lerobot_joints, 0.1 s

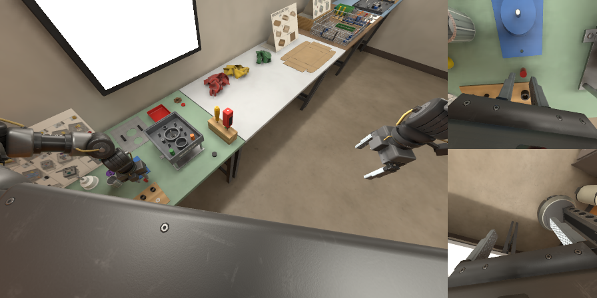R joints 115 64 -122 118 -77 5 -125, 419 -440 1128, 0 0 -100, -100 6 0, 110. L joints 67 68 -118 110 -44 -23 -19, 315 453 873, 0 0 -100, 59 -81 0, 30. Torso joints 911. Base. Camera 117 10 1591, 51 8 -86, 15 -99 0
{"right_j1.pos": 115.4, "right_j2.pos": 64.4, "right_j3.pos": -122.0, "right_j4.pos": 118.4, "right_j5.pos": -77.4, "right_j6.pos": 5.4, "right_j7.pos": -124.8, "right_grip.pos": 100, "left_j1.pos": 67.3, "left_j2.pos": 67.8, "left_j3.pos": -118.4, "left_j4.pos": 109.8, "left_j5.pos": -44.2, "left_j6.pos": -23.3, "left_j7.pos": -19.4, "left_grip.pos": 28, "t1.pos": 910.7, "forward.pos": 0.0, "left.pos": 0.0, "turn_left.pos": 0.0}

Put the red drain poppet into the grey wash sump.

{"right_j1.pos": 115.5, "right_j2.pos": 64.4, "right_j3.pos": -122.0, "right_j4.pos": 118.4, "right_j5.pos": -77.4, "right_j6.pos": 5.4, "right_j7.pos": -124.8, "right_grip.pos": 100, "left_j1.pos": 66.8, "left_j2.pos": 67.4, "left_j3.pos": -118.4, "left_j4.pos": 109.2, "left_j5.pos": -43.7, "left_j6.pos": -23.2, "left_j7.pos": -19.6, "left_grip.pos": 28, "t1.pos": 910.6, "forward.pos": 0.0, "left.pos": 0.0, "turn_left.pos": 0.0}
